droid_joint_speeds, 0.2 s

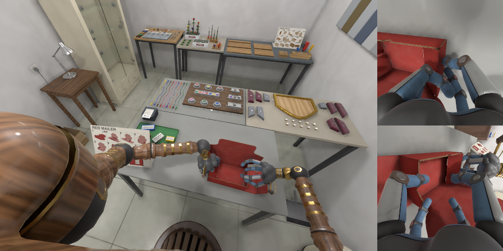R joints 69 31 -84 74 88 -80 -55, 586 -178 111, -5 82 -57, 64 46 61, 79, tips 0 -49 178, 49 0 179, 0 50 179, -50 1 179. L joints 50 42 -109 95 47 -69 20, 545 43 60, 3 -24 -97, -80 58 -17, 57, tips 0 18 179, -26 0 113, 2 -58 179, -26 3 179. Torso joints 610. Base. Camera 104 29 1030, 60 23 -76, 36 -93 0

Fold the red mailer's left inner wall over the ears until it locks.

[0.00, 0.00, 0.00, 0.00, 0.00, 0.00, 0.00, 0.51, 0.000, 0.000, 0.000, 0.000, 0.000, 0.000, 0.000, 0.000, 0.000, -0.001, -0.005, 0.000, 0.03, -0.10, 0.11, -0.04, -0.03, -0.11, 0.56, 0.79, 0.000, -0.009, -0.005, 0.000, 0.000, 0.000, -0.010, 0.011, -0.003, -0.009, -0.011, 0.002, -0.003, 0.000, 0.000, 0.00]
